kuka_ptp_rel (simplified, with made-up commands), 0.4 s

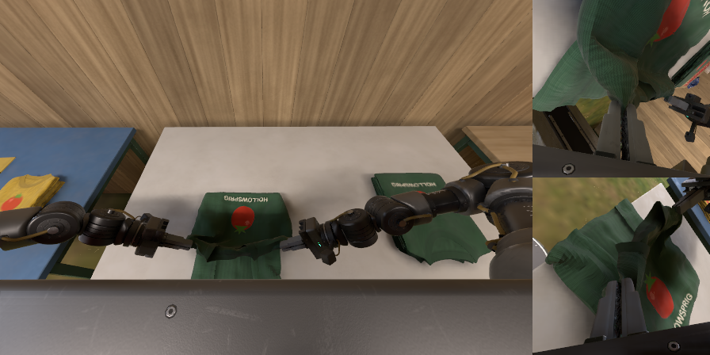R joints 66 46 -118 137 -9 -17 -13, 258 -56 108, -8 83 -55, 44 52 73, 4. L joints 60 79 -105 130 -25 15 -29, 262 238 105, -7 -83 -56, 44 -53 73, 4. Torso joints 775. Base. Head 0 55. Camera 122 0 660, 57 0 -82, 0 -100 0

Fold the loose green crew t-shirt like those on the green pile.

R: PTP_REL {A1 7.35, A2 2.02, A3 2.52, A4 -0.99, A5 -1.25, A6 6.74, A7 22.14}
R: GRIP(5.8)
L: PTP_REL {A1 4.94, A2 0.17, A3 5.00, A4 -1.29, A5 -1.61, A6 5.80, A7 22.49}
L: GRIP(0.0)
